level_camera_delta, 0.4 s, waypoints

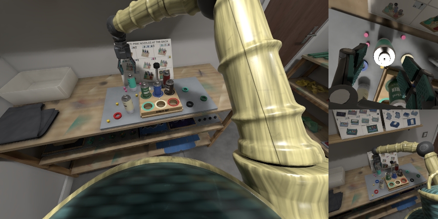R -234 378 656, 0 100 0, 98 0 22, 68. Camera 1377, 0 76 65, 100 0 0

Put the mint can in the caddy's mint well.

R503559501501500501500
